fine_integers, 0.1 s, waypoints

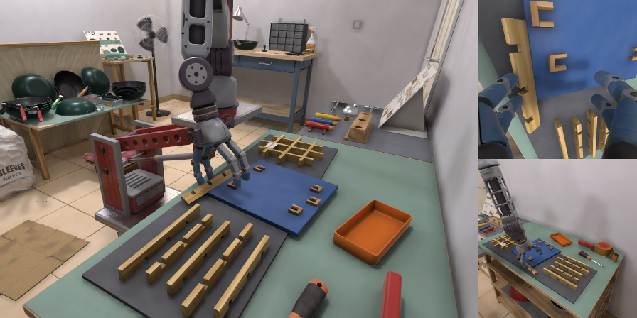R 550 -352 56, 34 -4 -94, 93 -12 34, 102, tips 18 -60 146, 18 58 147, -18 58 147, -18 -60 146. Base. Camera 878 -882 406, -43 80 -43, 87 49 4
55002,-35172,5565,21449,18968,3324,10191,1829,-6006,14633,1842,5786,14689,-1842,5785,14689,-1842,-6019,14617,0,0,0

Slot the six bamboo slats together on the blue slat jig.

56095,-34635,6225,21458,18934,3376,9812,1818,-5551,14753,1842,5821,14683,-1842,5820,14683,-1842,-5619,14717,-6,68,1
